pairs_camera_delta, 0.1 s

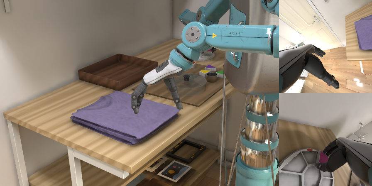R 380 -238 2142, 13 91 39, 98 -6 -18, 36, tips 14 18 124, 21 69 125, 4 69 125. L 50 36 1063, 4 91 40, 100 -4 1, 96, tips 15 12 123, 21 -106 124, 4 -106 125. Base. Camera 698, -4 -91 -40

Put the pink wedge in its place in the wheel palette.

R: position x=-1 y=+2 z=+2 rotation rx=+0.2 ry=-0.4 rz=+1.0 grip=-15 thumb thumb_x=+1 thumb_y=+17 thumb_z=-3 index index_x=+0 index_y=-10 index_z=-3 middle middle_x=+0 middle_y=-6 middle_z=-2 | L: position x=+0 y=+0 z=+0 | base forward=+0 left=+0 turn_left=+0.0
